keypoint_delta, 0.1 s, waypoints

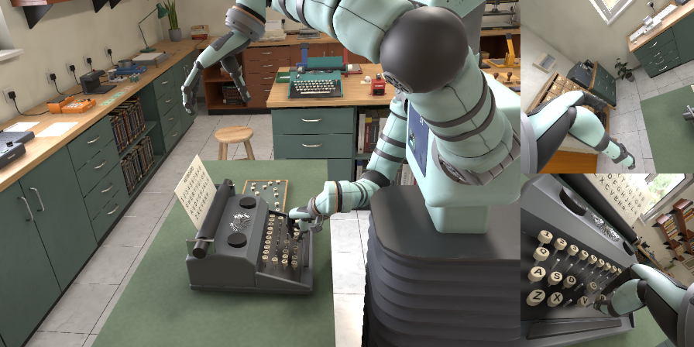R 53 671 913, -11 99 9, -73 -14 67, 3, tips 14 28 105, 13 51 105, 6 37 56. L -83 202 662, 0 100 0, 92 0 39, 81, tips 13 10 103, 18 -89 104, 3 -90 105. Base. Camera 746, -3 46 89, 100 7 0

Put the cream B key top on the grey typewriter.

R500504500496500502503501496t501506498i501495498m500500500 L500500500501500500501500500 B500500500
